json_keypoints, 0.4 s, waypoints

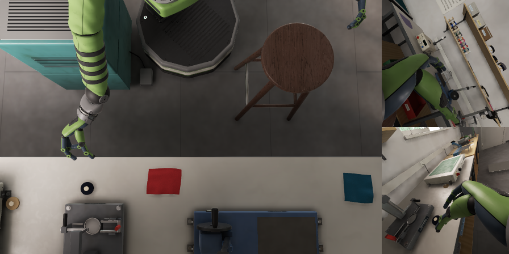R 345 -858 146, 63 -49 -61, -62 -79 -1, 29, tips 16 9 146, 15 70 144, 6 34 80. L 617 70 298, 5 -100 7, -100 -4 5, 118, tips 15 27 141, 23 -110 144, 6 -110 144. Camera 638 -613 1278, -8 8 -99, 71 71 0
{"right": {"points": [269.7, -799.7, 219.0, 360.4, -838.9, 146.6, 330.3, -877.2, 146.0], "thumb": [15.7, 8.5, 146.2], "index": [15.2, 70.1, 143.7], "middle": [6.1, 34.5, 80.3]}, "left": {"points": [611.6, 189.8, 289.3, 548.4, 67.2, 301.2, 686.1, 73.2, 293.8], "thumb": [15.1, 27.5, 140.9], "index": [23.2, -110.2, 143.8], "middle": [6.1, -110.3, 143.7]}}

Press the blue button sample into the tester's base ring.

{"right": {"points": [306.3, -876.7, 139.8, 386.6, -911.1, 54.4, 357.7, -946.8, 54.0], "thumb": [14.8, 10.7, 146.1], "index": [15.0, 71.2, 143.9], "middle": [6.2, 33.5, 80.5]}, "left": {"points": [611.9, 189.3, 289.1, 548.6, 66.7, 301.1, 686.3, 72.6, 293.8]}}
